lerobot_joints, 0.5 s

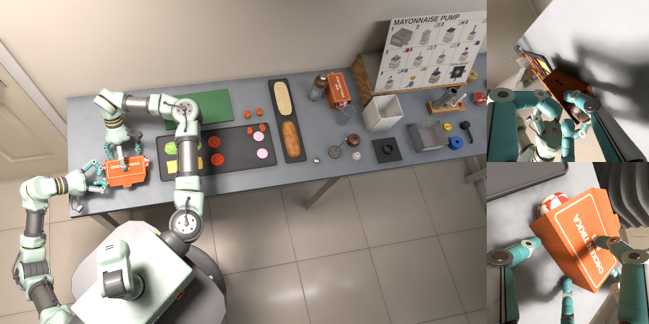R joints 95 51 -102 87 -92 115 92, 427 -270 36, -47 34 -82, 18 94 29, 95, tips 0 -55 147, 50 28 147, -48 27 147. L joints 52 2 -47 87 -118 97 102, 413 -181 44, -37 -79 -49, 20 44 -87, 9, tips 0 0 147, 16 -10 108, -17 -9 108. Torso joints 247. Base. Camera -150 -101 1374, 17 -32 -93, -75 -65 9
{"right_j1.pos": 95.1, "right_j2.pos": 51.3, "right_j3.pos": -102.1, "right_j4.pos": 87.2, "right_j5.pos": -91.6, "right_j6.pos": 115.1, "right_j7.pos": 91.7, "right_grip.pos": 67, "right_thumb_x.pos": 0.0, "right_thumb_y.pos": -55.1, "right_thumb_z.pos": 147.4, "right_index_x.pos": 49.7, "right_index_y.pos": 28.2, "right_index_z.pos": 146.9, "right_middle_x.pos": -47.8, "right_middle_y.pos": 26.6, "right_middle_z.pos": 146.8, "left_j1.pos": 52.0, "left_j2.pos": 2.0, "left_j3.pos": -46.8, "left_j4.pos": 87.5, "left_j5.pos": -118.2, "left_j6.pos": 97.0, "left_j7.pos": 102.1, "left_grip.pos": 6, "left_thumb_x.pos": 0.0, "left_thumb_y.pos": 0.0, "left_thumb_z.pos": 146.6, "left_index_x.pos": 16.0, "left_index_y.pos": -9.7, "left_index_z.pos": 108.0, "left_middle_x.pos": -16.7, "left_middle_y.pos": -9.4, "left_middle_z.pos": 108.0, "t1.pos": 247.2, "forward.pos": 0.0, "left.pos": 0.0, "turn_left.pos": 0.0}

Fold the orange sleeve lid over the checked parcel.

{"right_j1.pos": 95.1, "right_j2.pos": 51.7, "right_j3.pos": -101.9, "right_j4.pos": 88.2, "right_j5.pos": -92.0, "right_j6.pos": 114.2, "right_j7.pos": 92.6, "right_grip.pos": 71, "right_thumb_x.pos": 0.0, "right_thumb_y.pos": -57.6, "right_thumb_z.pos": 146.5, "right_index_x.pos": 50.8, "right_index_y.pos": 29.2, "right_index_z.pos": 146.4, "right_middle_x.pos": -50.9, "right_middle_y.pos": 29.4, "right_middle_z.pos": 146.3, "left_j1.pos": 52.0, "left_j2.pos": 2.0, "left_j3.pos": -46.8, "left_j4.pos": 87.4, "left_j5.pos": -118.2, "left_j6.pos": 97.0, "left_j7.pos": 102.1, "left_grip.pos": 7, "left_thumb_x.pos": 0.0, "left_thumb_y.pos": 0.4, "left_thumb_z.pos": 146.5, "left_index_x.pos": 16.1, "left_index_y.pos": -9.8, "left_index_z.pos": 107.9, "left_middle_x.pos": -16.5, "left_middle_y.pos": -9.3, "left_middle_z.pos": 109.0, "t1.pos": 247.1, "forward.pos": -0.1, "left.pos": -0.1, "turn_left.pos": 0.0}
